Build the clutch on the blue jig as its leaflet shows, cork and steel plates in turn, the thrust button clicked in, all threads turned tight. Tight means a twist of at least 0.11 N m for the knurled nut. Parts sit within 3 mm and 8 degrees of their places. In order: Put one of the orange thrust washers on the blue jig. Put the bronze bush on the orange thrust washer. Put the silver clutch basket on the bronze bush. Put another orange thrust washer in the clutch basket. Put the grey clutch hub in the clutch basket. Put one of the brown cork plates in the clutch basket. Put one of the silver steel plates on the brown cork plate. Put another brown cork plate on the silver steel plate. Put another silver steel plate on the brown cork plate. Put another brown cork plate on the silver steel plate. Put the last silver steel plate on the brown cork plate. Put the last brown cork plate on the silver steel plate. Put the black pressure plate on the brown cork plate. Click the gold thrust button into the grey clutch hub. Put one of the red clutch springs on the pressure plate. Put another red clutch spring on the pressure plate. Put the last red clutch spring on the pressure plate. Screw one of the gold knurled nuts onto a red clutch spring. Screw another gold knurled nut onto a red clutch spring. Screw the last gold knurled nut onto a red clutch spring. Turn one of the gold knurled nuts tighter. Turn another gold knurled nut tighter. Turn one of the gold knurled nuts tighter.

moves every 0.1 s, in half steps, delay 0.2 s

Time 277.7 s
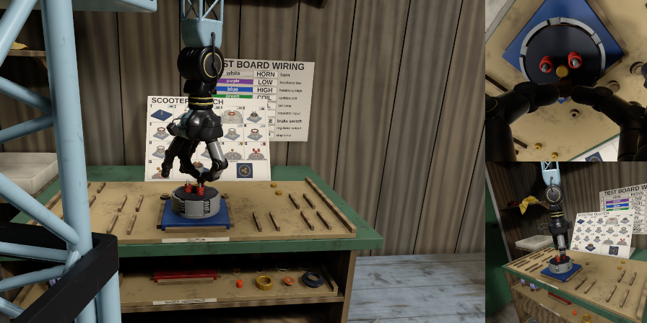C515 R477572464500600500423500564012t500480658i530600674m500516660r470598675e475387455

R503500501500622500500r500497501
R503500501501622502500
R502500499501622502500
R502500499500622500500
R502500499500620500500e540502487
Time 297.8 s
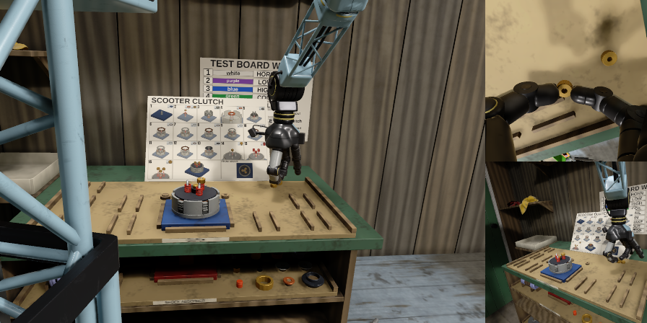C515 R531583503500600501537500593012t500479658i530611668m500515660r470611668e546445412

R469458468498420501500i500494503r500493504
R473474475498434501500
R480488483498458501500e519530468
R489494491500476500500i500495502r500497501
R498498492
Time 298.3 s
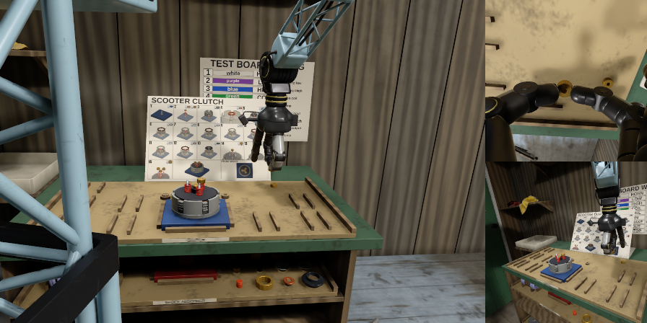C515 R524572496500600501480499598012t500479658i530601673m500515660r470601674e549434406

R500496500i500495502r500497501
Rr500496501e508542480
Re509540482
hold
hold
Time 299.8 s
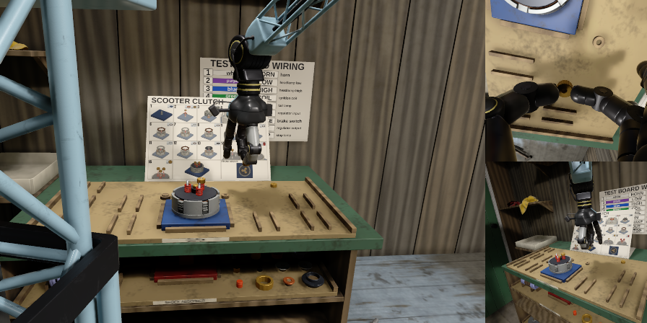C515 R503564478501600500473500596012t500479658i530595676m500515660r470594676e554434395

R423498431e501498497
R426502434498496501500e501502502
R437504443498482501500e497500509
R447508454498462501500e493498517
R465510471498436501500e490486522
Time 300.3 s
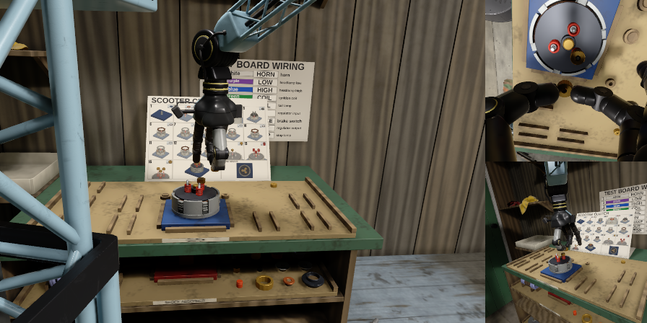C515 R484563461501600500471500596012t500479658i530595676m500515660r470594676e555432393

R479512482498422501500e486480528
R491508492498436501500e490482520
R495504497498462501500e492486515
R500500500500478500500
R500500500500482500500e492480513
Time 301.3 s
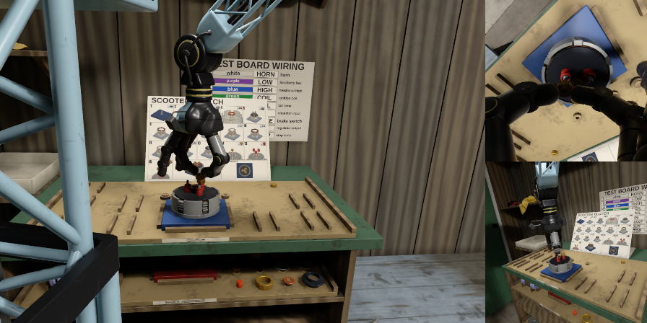C515 R477566455501600500417501556012t500479658i530595676m500515660r470594676e546418408

R501496502500482500500e388408583
R498498501500482500500e391426573
R500498500498480501500e392440567
R502498499498476501500e388448564
R501498502500474500500e396458555
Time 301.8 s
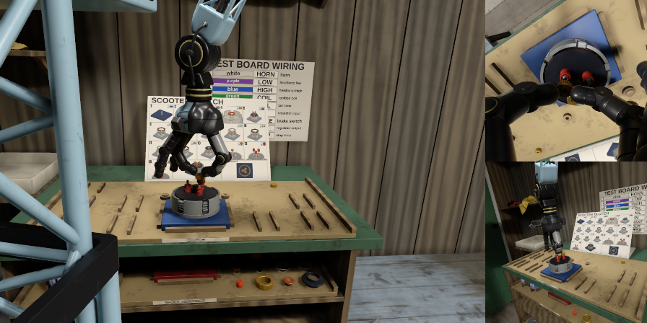C515 R477566455501600500410501543012t500479658i530595676m500515660r470594676e520392430

R500500500500472500500e410472546
R499500498500472500500e426482537
R499500498499472498500
R499500498499472498500e449490523
R499500498499472498500
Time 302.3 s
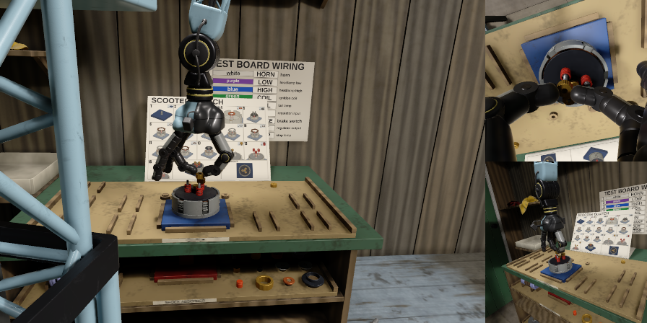C515 R477566455500600500402500519012t500479658i530595676m500515660r470594676e497383443

R500500500500462500500
R502500499500442500500
R502502499500428500500
R499500498499422498500
R499500498499422498500
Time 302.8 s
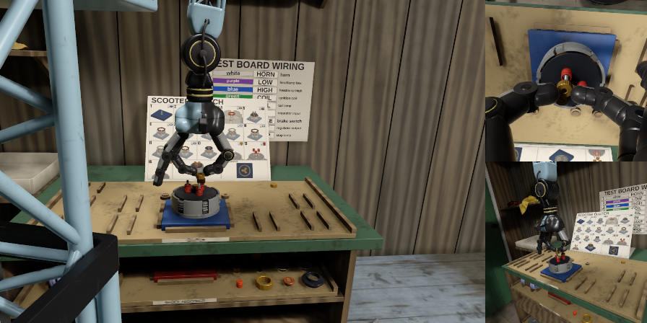C515 R477566455500600500402500480012t500479658i530595676m500515660r470594676e487381447

R499500498499422498500
R502502499500422500500
R500502500500422500500
R502500499500422500500
R500500500500422500500
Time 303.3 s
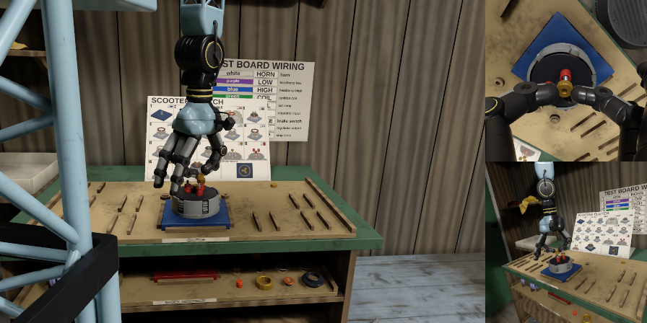C515 R477566455500600500438500422012t500479658i530595676m500515660r470594676e478381451

R500500500500422500500
R502502499499424498500
R500502500500428500500
R500502500500442500500
R500502500500464500500
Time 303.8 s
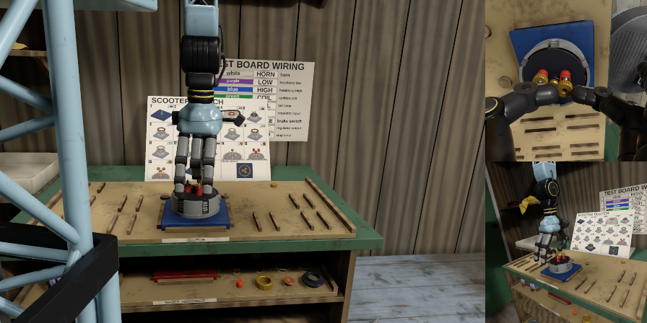C515 R478567454500600500502500400012t500479658i530595676m500515660r470594676e473381453

R500500500500482500500e477502507
R500500500500492500500
hold
hold
hold
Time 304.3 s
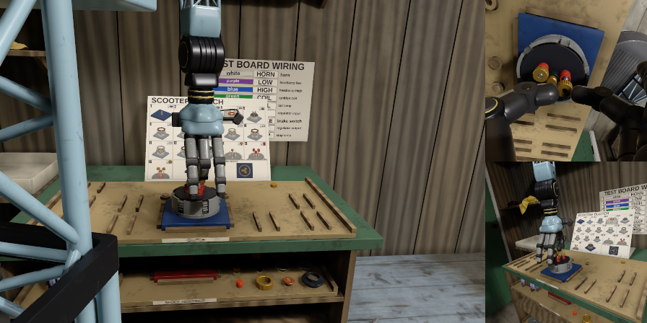C515 R478567455500600500527500404012t500479658i530595676m500515660r470594676e469382455

R500500500500498500500
hold
R500500500
hold
hold
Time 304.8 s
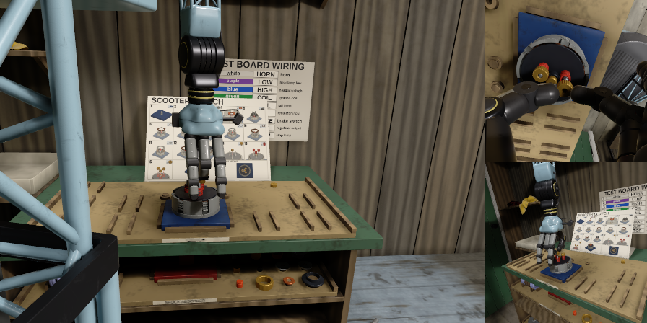C515 R478567455500600500528500404012t500479658i530595676m500515660r470594676e469382455

R497504499
R497508499e480510511
R499510498
R500510500
R500510500
R500510500e478512509
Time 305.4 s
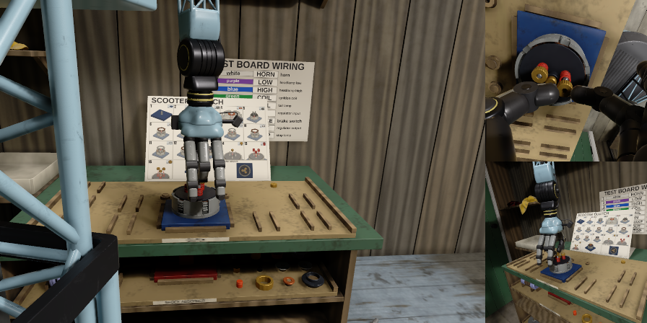C515 R477569454500600500528500404012t500479658i530595676m500515660r470594676e466383456

R500508500
R500508500
R500504500m500492496
R502500499
R500500500
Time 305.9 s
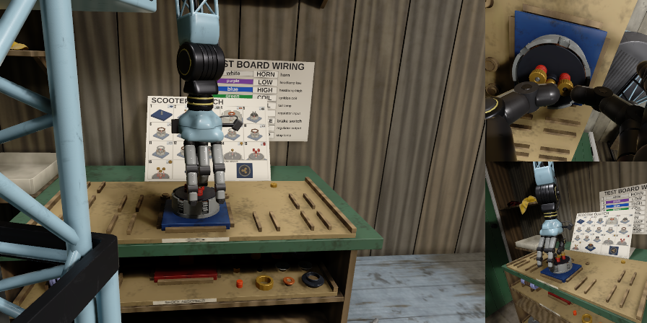C515 R477571454500600500528500404012t500480658i530595676m500515660r470594676e464386458

hold
hold
hold
hold
R498502501500520500500e492502502
R498502501500544500500t500505498m500491496
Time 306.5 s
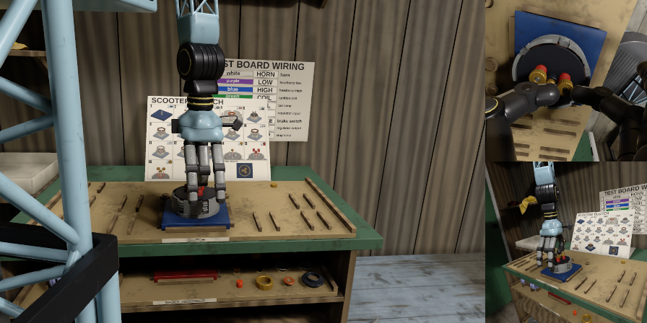C515 R477570454500600500528500404012t500480658i530595676m500515660r470594676e463386458

R498502501500572500500
R498502501500594500500
R498502501500612500500
R498502501500620500500
R499502503500624500500
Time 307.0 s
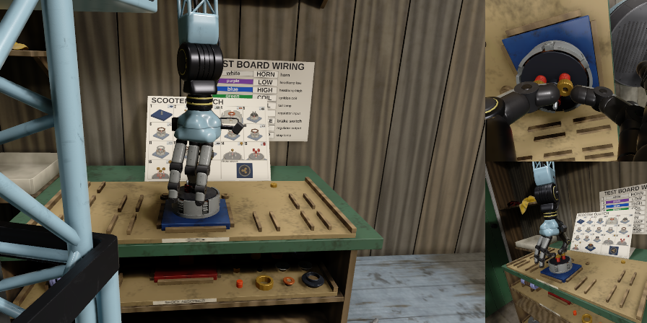C515 R477570454500600500473500404012t500480658i530595676m500515660r470594676e466386457

R499502503501626502500
R499502503501626502500
R499502503501624502500
R499504503498624501500
R499504503498624501500
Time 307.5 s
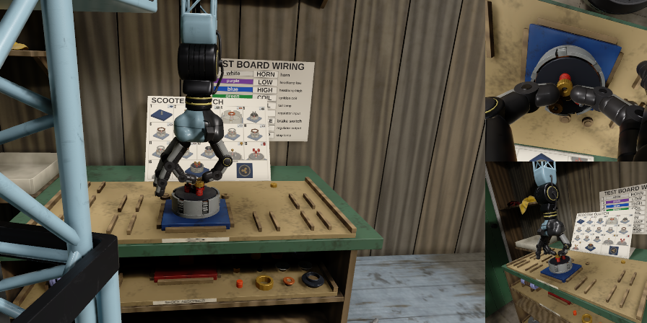C515 R477571455501600500402501480012t500480658i530595676m500515660r470594676e473385455

R499504503501624502500
R499504503503624501500
R501502502501624502500e534504489
R501502502501624502500
R501502502500624500500
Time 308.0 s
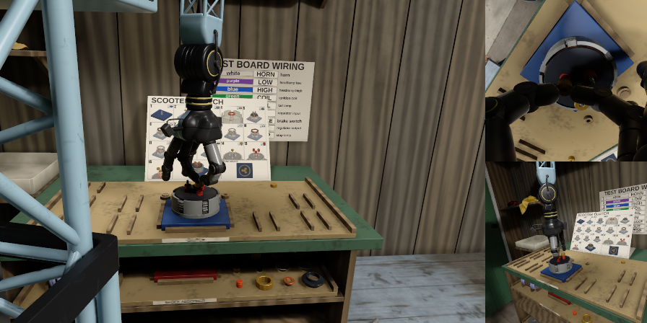C515 R477571455501600500438500578012t500480658i530595676m500515660r470594676e477385454

R500502500500624500500e536506488
R500502500501624502500
R500502500501626502500
R500502500501626502500
R498502501500624500500
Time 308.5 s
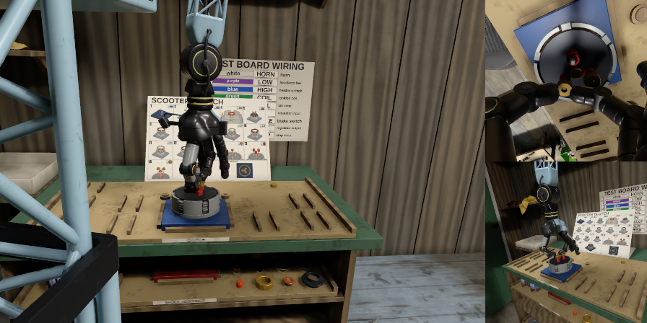C515 R477571455500600500541500591011t500480658i530595676m500515660r470594676e486386450

R498502501500622500500
R498502501500620500500e605530449
R498502501502614499500
R500502500503608501500
R500502500503604501500
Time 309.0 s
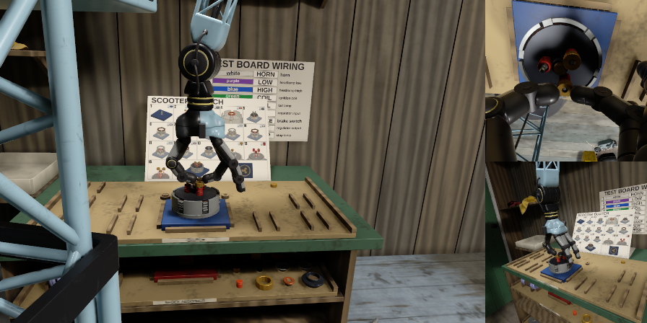C515 R477571455501600499600500507011t500480658i530595676m500515660r470594676e504389442

R498502501501602502500
R498502501501600502500
R498502501500598500500e560540459
R498502501502596499500
R500502500502596499500
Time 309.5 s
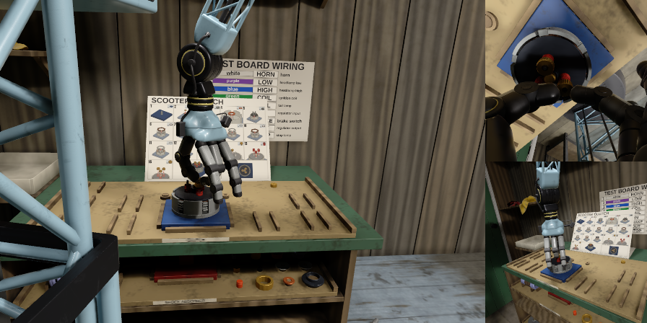C515 R477571454500600500567500426011t500480658i530595676m500515660r470594676e523398430

R500502500503596501500
R498502501501596502500
R498502501500596500500e543544463
R498502501500596500500
R498502501500592500500
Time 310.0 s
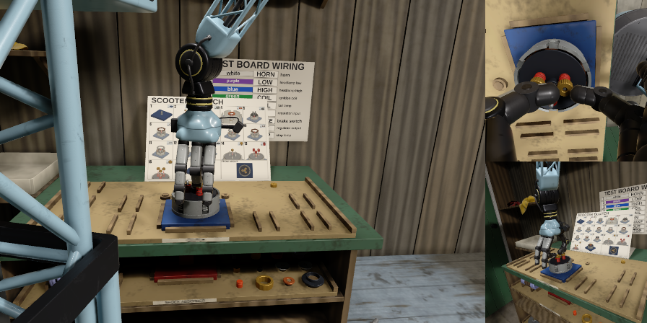C515 R477571454500600500489500401011t500480658i530595676m500515660r470594676e535407420

R501502502500584500500
R501504502502570499500e527540472
R500504500502548499500
R500502500501526502500
R500502500500510500500
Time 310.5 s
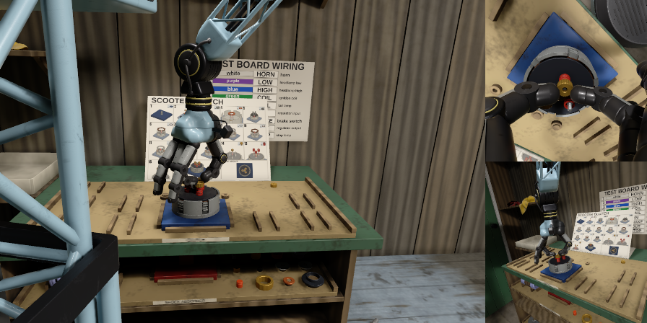C515 R477571455501600500426501433011t500480658i530595676m500515660r470594676e543417412

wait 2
Rt500504498
Rt500502499m500496498
Rt500499500m500500501
Rm500501500
Rt500499500
Rt500498500m500502500
Rt500497500i500502499m500504500r500502499
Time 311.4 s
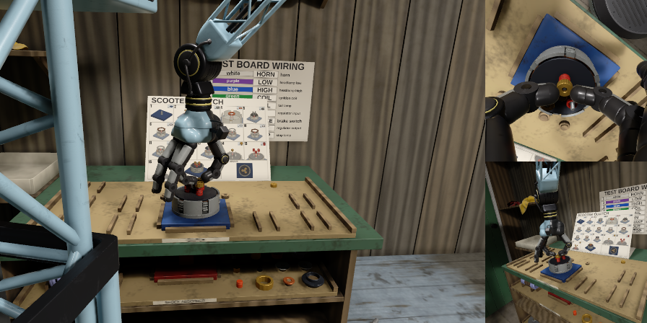C515 R476571455501600500421501438012t500480658i530595676m500515660r470594676e545419411

Rt500497500i500504498m500505500r500504498
Ri500515492r500516492
Rt500500499i500520488r500520489
Ri500519488r500516490
Ri500514490r500514490
R500498500i500510493r500511492
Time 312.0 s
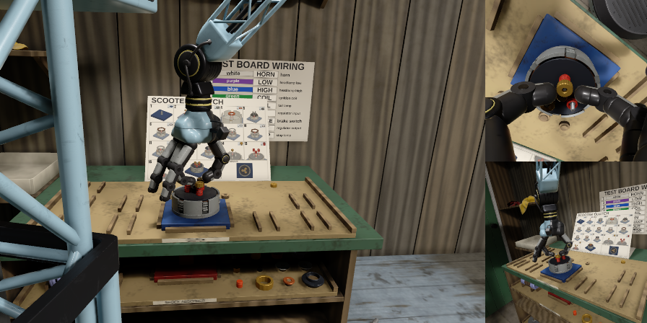C515 R477571455501600500421501438020t500477658i530608669m500520660r470608669e545419411

R500496500500486500500i500506495
R500494500500466500500i500503497r500504497
R500494500500442500500i500501499
R500496500498422501500i500504496e476462525
R502498499498410501500
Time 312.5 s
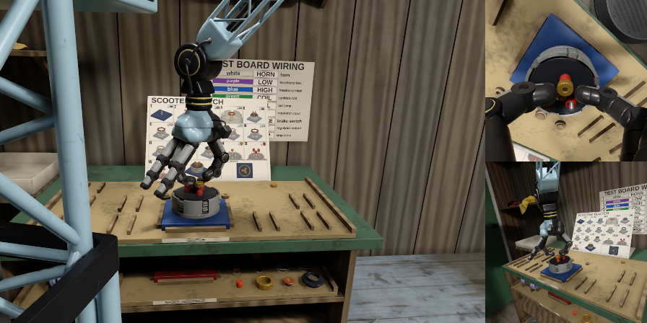C515 R477570455501600500428501430020t500477657i530622659m500521660r470624658e543417412

R502498499500406500500i500504496r500501499
R502498499500406500500i500504496r500501499
R500498500500406500500i500503497e464464531
R500500500500406500500
R502500499500406500500i500503497
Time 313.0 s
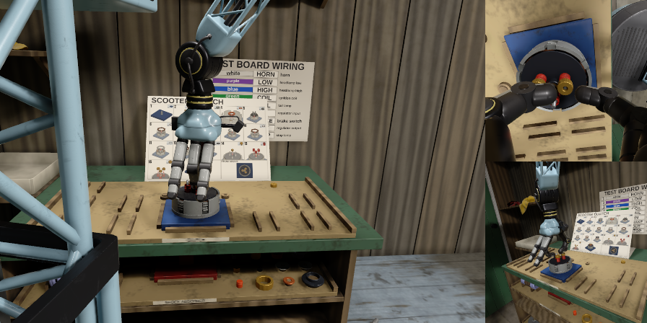C515 R477570454500600500489500401020t500477657i530622660m500521660r470624658e536407420

R502500499500406500500r500502498e454464534
R501498502498404501500e452466535
R501500502498404501500i500503497
R501498502500404500500
R498500501500402500500
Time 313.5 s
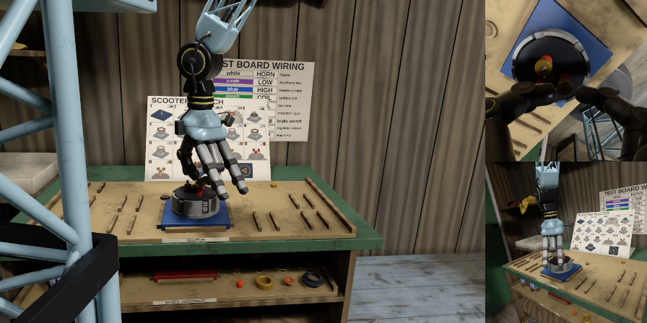C515 R477570454500600500573500432020t500477657i530621660m500521660r470623659e525398428

R498498501499400498500i500503497
R499500503499398498500
R501500502499392498500i500503497e416472546
R501500502500384500500i500503497
R499500503500380500500i500503497
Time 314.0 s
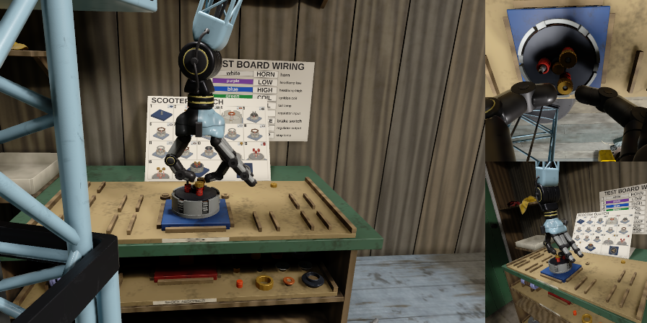C515 R477570455500600500599500514020t500477657i530619662m500521660r470623659e508390439

R499500503499378498500i500506494
R498500501499378498500
R497500499499378498500
R497500499499378498500
R497500499499378498500
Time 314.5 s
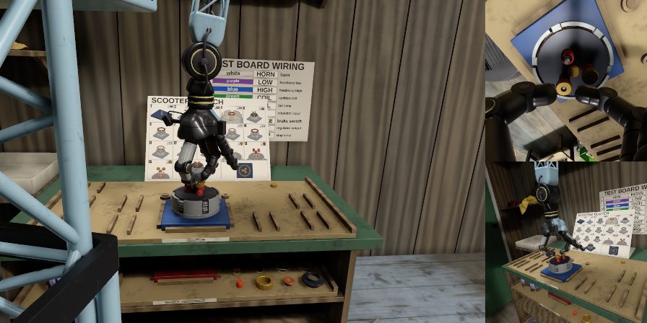C515 R477570455500600500536500593020t500477657i530618663m500521660r470623659e489385449

R498500501499380498500
R498500501499380498500
R498500501500378500500
R499498498500378500500
R501498497499378498500e482498504
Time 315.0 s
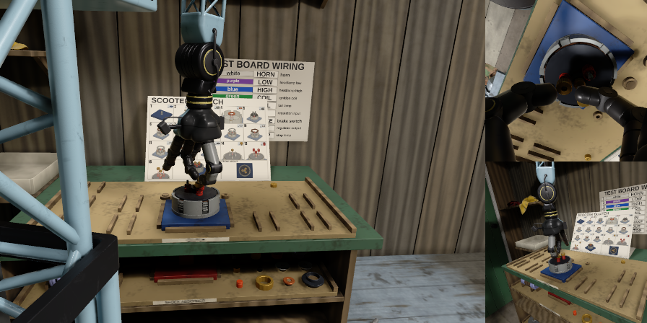C515 R477570455500600500433500575020t500477657i530619662m500521660r470623659e479385453

R499500498499378498500
R499500498499372498500
R499498498500372500500
R499500498500378500500
R502500499500378500500
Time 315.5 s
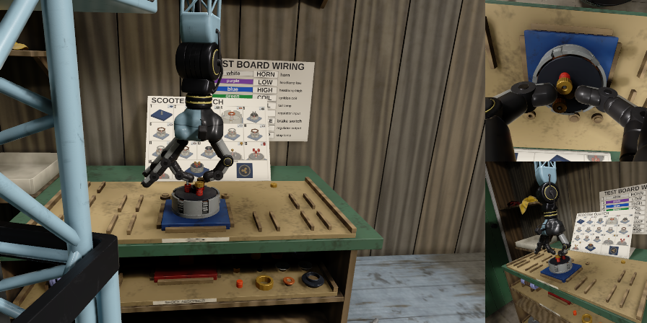C515 R477570455500600500403500474020t500477657i530619662m500521660r470623659e475385454

R502500499502378499500
R502500499502380499500
R501502497500394500500
R500504500499412498500e439510520
R502506499499440498500e435514521
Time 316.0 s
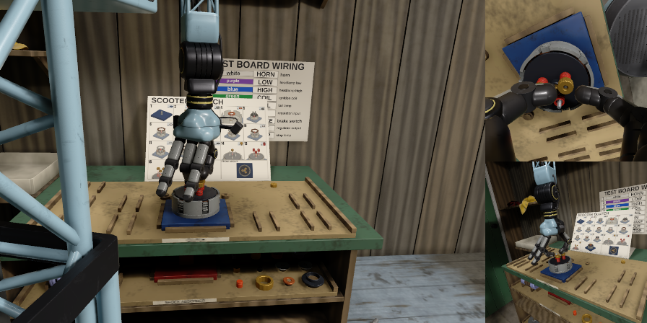C515 R477570454500600500479500402020t500477657i530619662m500521660r470623659e469385456

R496506501500466500500
R500506500500486500500
hold
hold
hold
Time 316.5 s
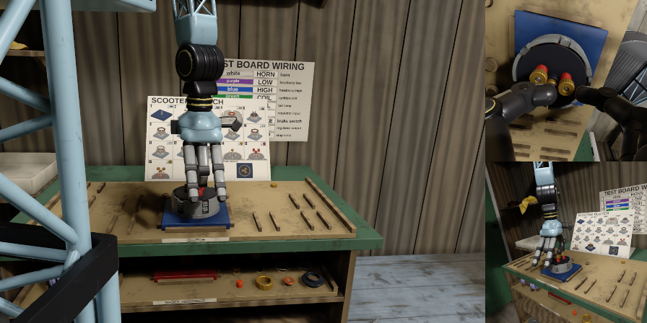C515 R477571455500600500528500404020t500477657i530619662m500521660r470623659e459387460

Rm500499500r500502498
Rt500504501m500496500
Rt500505501m500495500
Rt500505500m500495500
Rt500499500m500499500
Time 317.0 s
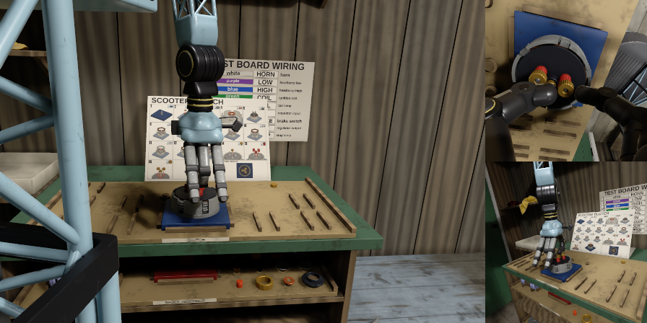C515 R477571454500600500528500404019t500478658i530619662m500520660r470622659e459388460

Rt500501499i500505495m500496498r500502498
Rt500502498i500502498m500494497r500499501
R500500500500514500500i500499500m500495497r500497503
R500500500500536500500t500503498i500499501m500495497r500496503
R500500500500564500500m500495498r500496503
R498500501500588500500i500501499r500496503
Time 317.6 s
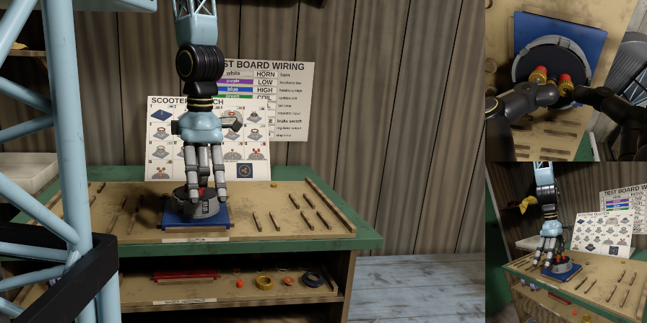C515 R477571454500600500524500403014t500480658i530616664m500517660r470620661e459387460

R498500501500606500500t500504498i500499501m500494497r500493505
R498500501500616500500i500496503m500493497r500492506
R498500501501622502500t500505498i500494504m500492497r500492505
R498500501501622502500r500493505
R499500503501622502500i500495503r500495503
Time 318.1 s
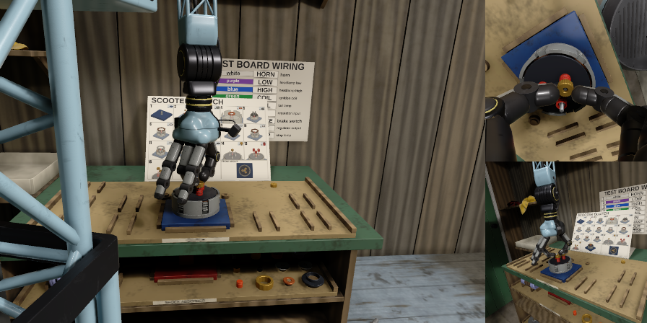C515 R477571455501600500448500415013t500480658i530615666m500517660r470612667e467386457

R499502503500622500500t500505497i500494504r500495503
R499502503500622500500i500493504r500498501
R499502503500622500500r500497501
R499502503501622502500
R499502503501622502500i500497501r500497502
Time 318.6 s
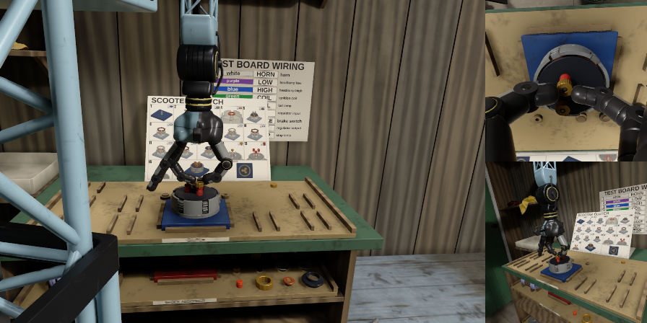C515 R477571455501600500400501508013t500479658i530605672m500516660r470604673e473386455

R501502502501620502500i500497502m500494497r500495502
R501502502501620502500i500496502e534502489
R500502500501622502500i500496502r500498501
R500502500500622500500i500499500r500497501
R500502500500622500500i500499500e537504486
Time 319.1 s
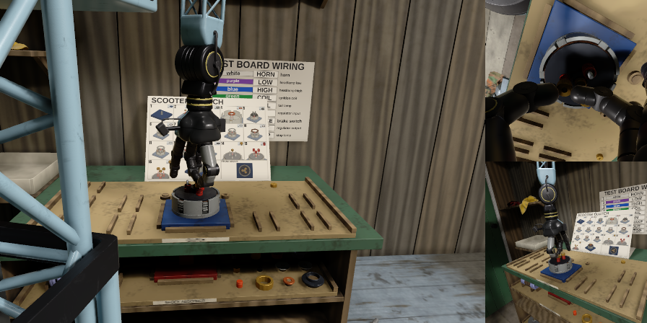C515 R477571455500600500461500592013t500479658i530600675m500515660r470597675e480386453

R500502500500622500500i500499500
R500502500501624502500i500497501
R500502500501622502500
R500502500500620500500e589516462
R499500498500622500500e602524452
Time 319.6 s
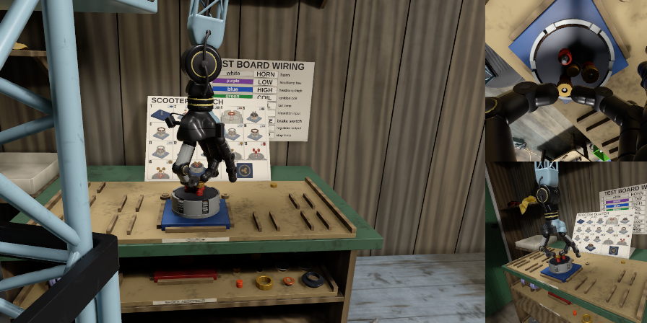C515 R477571455500600500565500576013t500479658i530596676m500516660r470594676e489387449

R501500497500616500500
R501500497503608501500
R499500498503602501500
R499500498503600501500
R499500498500598500500
